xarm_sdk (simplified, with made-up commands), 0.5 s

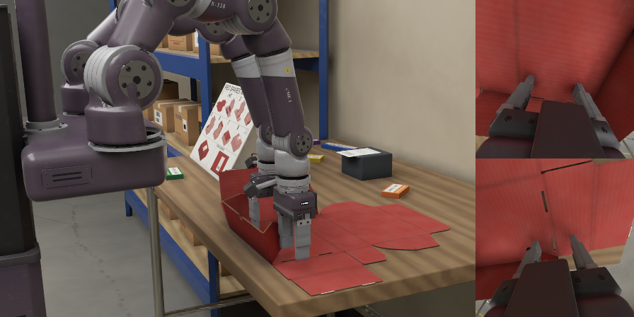R 395 -127 32, 1 0 -100, 0 -100 0, 60. L 441 76 15, 0 0 -100, -100 1 0, 81. Base. Camera -133 -1180 494, 35 91 -23, 93 -37 -3
right.set_servo_cartesian([394.8, -127.1, 31.7, 179.8, -0.3, -0.1])
right.set_gripper_position(542)
left.set_servo_cartesian([441.1, 76.2, 14.8, 180.0, 0.0, -90.7])
left.set_gripper_position(729)
base.move(0.0, 0.0, 0.0)

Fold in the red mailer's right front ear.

right.set_servo_cartesian([388.1, -120.0, 31.8, 180.1, -0.2, 0.0])
right.set_gripper_position(544)
left.set_servo_cartesian([439.9, 76.5, 2.6, 179.5, 0.0, -90.5])
left.set_gripper_position(731)
base.move(-0.1, 0.1, 0.0)
